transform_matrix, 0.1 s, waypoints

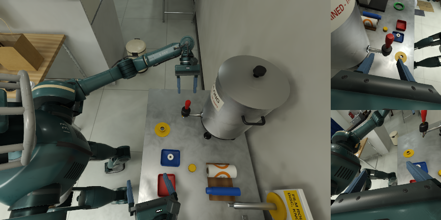R 377 -134 292, -21 86 -46, 95 7 -30, 110. L 593 240 237, -6 -70 -71, -99 15 -6, 63. Base. Camera 421 -180 839, 8 48 -87, 99 -14 1
right matrix: 0.225 0.952 -0.207 0.377 0.500 0.070 0.863 -0.134 0.836 -0.298 -0.460 0.292; gripper: 0.110
left matrix: -0.144 -0.988 -0.062 0.593 -0.702 0.146 -0.697 0.240 0.698 -0.057 -0.714 0.237; gripper: 0.063
base: 0.000 0.000 0.000

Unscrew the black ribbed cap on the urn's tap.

right matrix: 0.225 0.952 -0.208 0.376 0.499 0.070 0.864 -0.134 0.837 -0.298 -0.459 0.292
left matrix: -0.211 -0.961 -0.177 0.595 -0.705 0.275 -0.654 0.222 0.677 -0.013 -0.735 0.224
